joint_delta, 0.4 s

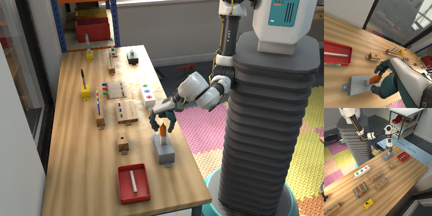R joints 9 -1 100 -40 -103 77, 413 -363 124, 0 0 -100, 3 -100 0, 34, tips 15 22 124, 25 71 125, 6 72 125, -10 40 59, -22 41 52. Torso joints 447. Base. Camera 1201 -44 804, -76 -31 -57, -37 93 -1

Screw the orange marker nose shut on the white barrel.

R361624676782711106499t500501500i498500500m501500500r500500506l501498507 B500500500
